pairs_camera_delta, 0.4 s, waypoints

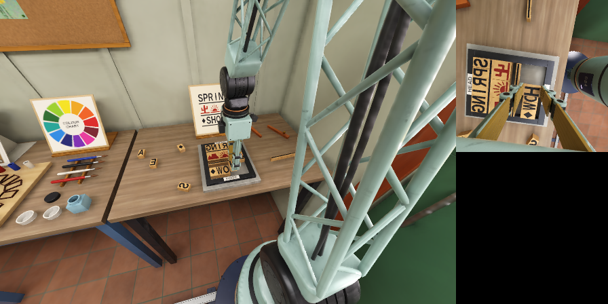R 26 40 683, 0 73 68, 22 67 -71, 49. Base. Head -29 43. Camera 584, 0 -73 -68

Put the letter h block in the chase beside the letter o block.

position x=+1 y=+8 z=+8 grip=-10 | base forward=+0 left=+0 turn_left=+0.0 | head pan=+0.1 tilt=+0.0
